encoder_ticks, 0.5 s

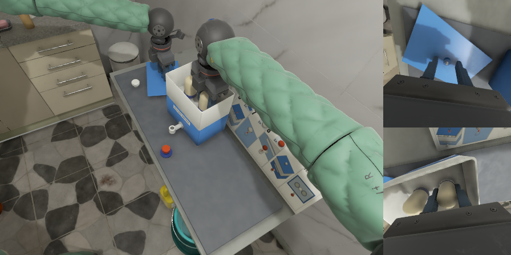R joints 107 21 -103 95 -75 81 83, 775 56 140, 0 0 -100, -21 -98 0, 39. L joints 100 50 -106 96 95 -80 30, 826 318 37, 0 0 -100, -26 -97 0, 42. Torso joints 444. Camera 410 -225 664, 42 38 -82, 72 -69 5
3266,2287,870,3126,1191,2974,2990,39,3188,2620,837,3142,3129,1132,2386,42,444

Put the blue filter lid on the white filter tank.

3263,2286,866,3126,1190,2969,3015,28,3187,2619,834,3140,3128,1136,2385,42,441
